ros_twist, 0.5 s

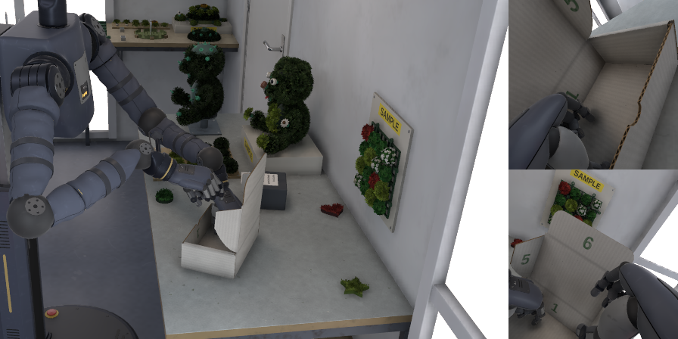R 476 -207 196, 37 20 -91, 93 -8 36, 28, tips 15 17 125, 15 76 125, 7 44 74, -10 40 66, -21 39 59. L 519 -100 17, 0 -1 -100, -63 77 -1, 41, tips 14 -8 124, 16 -86 126, 6 -44 74, -10 -40 66, -21 -40 59. Base. Camera 544 -1702 1038, 2 89 -45, 100 1 7

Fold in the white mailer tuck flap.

right_twist: {linear: {x: 0.075, y: -0.001, z: 0.182}, angular: {x: 0.20, y: -0.15, z: -0.23}}
right_gripper: {position: 0.028}
right_thumb: {thumb_x: 0.000, thumb_y: 0.000, thumb_z: 0.000}
right_index: {index_x: 0.000, index_y: 0.000, index_z: 0.000}
right_middle: {middle_x: 0.000, middle_y: 0.000, middle_z: 0.000}
right_ring: {ring_x: 0.000, ring_y: 0.000, ring_z: 0.000}
right_little: {little_x: 0.000, little_y: 0.000, little_z: 0.000}
left_twist: {linear: {x: 0.000, y: 0.000, z: 0.000}, angular: {x: 0.00, y: 0.00, z: 0.00}}
left_gripper: {position: 0.050}
left_thumb: {thumb_x: 0.000, thumb_y: 0.010, thumb_z: 0.001}
left_index: {index_x: 0.000, index_y: -0.012, index_z: 0.000}
left_middle: {middle_x: 0.000, middle_y: 0.000, middle_z: 0.000}
left_ring: {ring_x: 0.000, ring_y: 0.000, ring_z: 0.000}
left_little: {little_x: 0.000, little_y: 0.000, little_z: 0.000}
cmd_vel: {linear: {x: 0.000, y: 0.000}, angular: {z: 0.000}}
